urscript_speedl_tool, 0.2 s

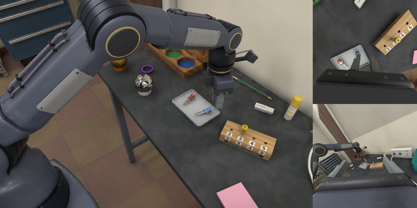R 186 302 61, 15 7 99, 91 37 -17, 110. L 160 544 506, 5 100 -6, 8 -6 -99, 27. Camera 632, -4 73 68, 100 6 0

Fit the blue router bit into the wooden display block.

speedl(in_tool([0.000, 0.000, 0.000, 0.00, 0.00, 0.00]), a=5) # right
rq_move(0) # right
speedl(in_tool([-0.037, -0.067, 0.012, 0.12, -0.59, -0.38]), a=5) # left
rq_move(193) # left
